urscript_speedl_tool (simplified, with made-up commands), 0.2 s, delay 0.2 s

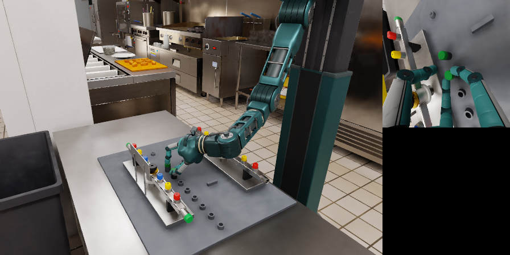R -59 515 806, -54 79 29, 69 62 -38, 27, tips 0 -29 152, 17 10 156, -15 9 156. Base. Camera 571, 0 41 91, 100 0 0

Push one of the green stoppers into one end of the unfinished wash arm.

speedl(in_tool([0.095, -0.078, -0.039, -0.45, -0.11, 0.17]), a=5)
rq_move(233)
set_thumb([0.000, 0.000, 0.000])
set_index([0.000, 0.000, 0.000])
set_middle([0.000, 0.000, 0.000])
set_base([0.000, 0.000, 0.00])
